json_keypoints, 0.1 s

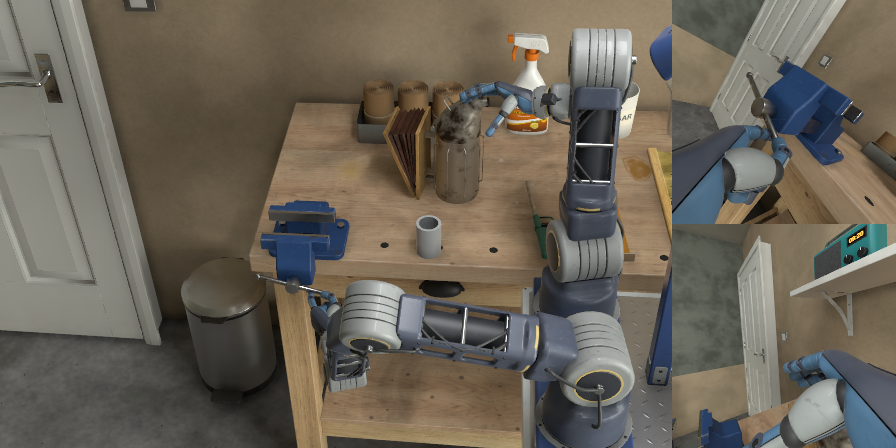R 406 -429 1205, 81 37 -46, 54 -76 35, 81, tips 13 -10 103, 18 89 104, 3 90 105, -11 90 102. L 671 -183 906, -32 -94 -13, -95 32 7, 0, tips 28 -65 80, 16 -103 96, 4 -34 54, -8 -32 49. Camera 385 1241 2328, 15 -75 -64, -99 -14 -6
{"right": {"points": [308.9, -473.6, 1260.2, 378.7, -391.1, 1187.7, 433.5, -467.8, 1223.0], "thumb": [12.5, -10.3, 103.3], "index": [17.8, 89.0, 104.3], "middle": [3.3, 89.6, 105.3], "ring": [-10.5, 89.9, 102.2]}, "left": {"points": [709.8, -70.5, 921.9, 661.6, -179.8, 906.8, 680.5, -186.1, 905.5], "thumb": [27.8, -65.5, 79.8], "index": [16.1, -103.5, 96.1], "middle": [4.4, -34.2, 53.6], "ring": [-8.2, -32.1, 49.1]}}

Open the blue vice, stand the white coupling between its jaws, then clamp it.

{"right": {"points": [346.3, -465.1, 1240.7, 401.8, -384.7, 1154.7, 466.2, -452.6, 1191.7]}, "left": {"points": [734.6, -70.9, 971.6, 685.6, -179.9, 956.5, 704.4, -186.4, 955.6], "thumb": [27.9, -66.2, 80.2], "index": [24.7, -92.1, 102.0], "middle": [4.4, -34.2, 53.5]}}
